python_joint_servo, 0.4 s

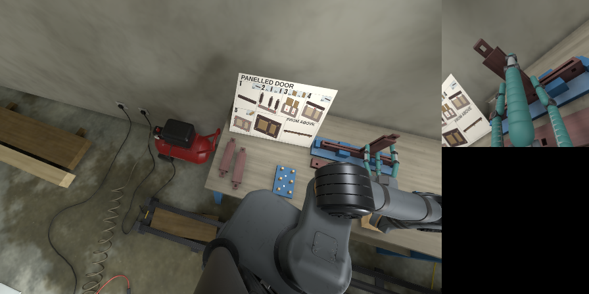R joints -10 73 103 70 -48 -107 41, 645 -174 955, 95 33 -1, 33 -95 0, 78. Torso joints 906. Base. Camera -11 203 1716, 33 23 -91, 57 -82 0
arm.servo_j([-0.176, 1.281, 1.797, 1.229, -0.840, -1.876, 0.710])
arm.gripper.move(0.078)
torso.move(0.906)
base.move(0.000, 0.000, 0.000)

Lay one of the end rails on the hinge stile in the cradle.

arm.servo_j([-0.335, 1.540, 1.594, 1.609, -1.043, -1.670, 0.453])
arm.gripper.move(0.086)
